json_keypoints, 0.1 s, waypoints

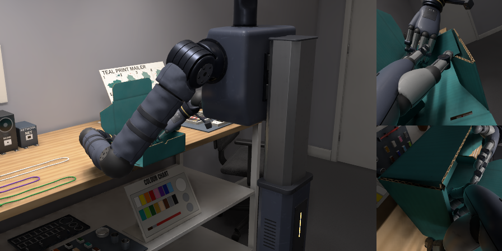R 488 -99 898, 68 -13 -72, 7 99 -11, 46, tips 15 20 124, 21 84 125, 4 76 125, -12 73 121, -27 74 109. L 444 79 870, -19 -47 -86, -12 88 -46, 48, tips 67 -88 87, 34 -145 94, 6 -157 98, -23 -148 93, -50 -126 78. Base. Camera -639 1066 1418, 62 -73 -28, -76 -65 -1
{"right": {"points": [406.2, -83.7, 984.5, 485.4, -131.9, 901.5, 490.3, -66.8, 894.3], "thumb": [15.2, 19.7, 124.4], "index": [21.2, 84.5, 125.2], "middle": [4.2, 76.3, 125.0], "ring": [-12.3, 72.5, 121.3], "little": [-27.2, 74.4, 109.2]}, "left": {"points": [466.9, 136.3, 973.0, 439.7, 109.6, 854.2, 448.2, 49.3, 885.4], "thumb": [66.9, -87.7, 87.4], "index": [34.3, -145.5, 94.0], "middle": [5.8, -156.8, 98.0], "ring": [-22.8, -147.6, 93.4], "little": [-49.9, -126.5, 77.7]}, "base": [0.0, 0.0, 0.000]}

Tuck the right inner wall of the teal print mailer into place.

{"right": {"points": [407.1, -85.1, 977.4, 487.3, -131.9, 895.2, 492.1, -69.2, 888.5], "thumb": [15.2, 22.6, 124.4], "index": [21.8, 83.6, 125.2], "middle": [4.2, 76.7, 124.9], "ring": [-12.3, 69.0, 121.4], "little": [-27.2, 70.9, 109.2]}, "left": {"points": [469.2, 136.9, 964.0, 438.5, 114.1, 844.1, 448.6, 47.4, 878.0], "thumb": [70.8, -79.9, 92.2], "index": [34.2, -146.0, 93.7], "middle": [5.2, -156.8, 97.8], "ring": [-22.8, -147.3, 93.9], "little": [-50.2, -127.8, 72.7]}}
